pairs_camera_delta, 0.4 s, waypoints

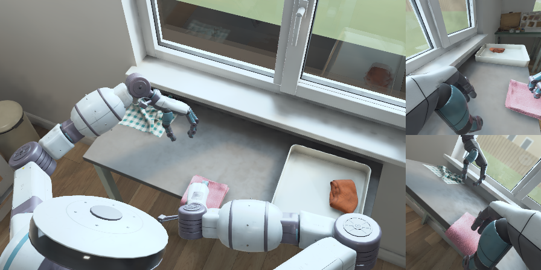R -16 247 1401, 7 46 89, 18 -88 44, 66, tips 21 15 153, 30 100 155, 6 101 155. L -80 -2 1511, 16 87 47, -96 24 -12, 46, tips 21 -25 153, 30 -91 154, 6 -91 154. Base. Camera 1315, -4 -60 -80

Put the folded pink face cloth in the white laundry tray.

R: position x=-5 y=+15 z=+10 rotation rx=+28.6 ry=+3.0 rz=-2.7 grip=+1 thumb thumb_x=+0 thumb_y=+0 thumb_z=+0 index index_x=+0 index_y=+0 index_z=+0 middle middle_x=+0 middle_y=+0 middle_z=+0 | L: position x=+0 y=+0 z=+0 thumb thumb_x=+0 thumb_y=+0 thumb_z=+0 index index_x=+0 index_y=+0 index_z=+0 middle middle_x=+0 middle_y=+0 middle_z=+0 | base forward=+0 left=+0 turn_left=+0.0
